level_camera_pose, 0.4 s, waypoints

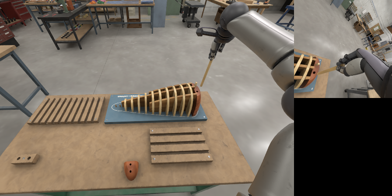R 295 265 512, 2 100 0, 47 -1 88, 1, tips 12 32 104, 20 41 105, 4 50 105, -8 36 47. Base. Camera 651, 0 72 69, 100 0 0
R574566378502600500547499588001t500500500i500500500m500500500r500500500 B500500500

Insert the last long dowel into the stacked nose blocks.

R572577378503600504547495588000t499509497i499499500m500491496 B500499500
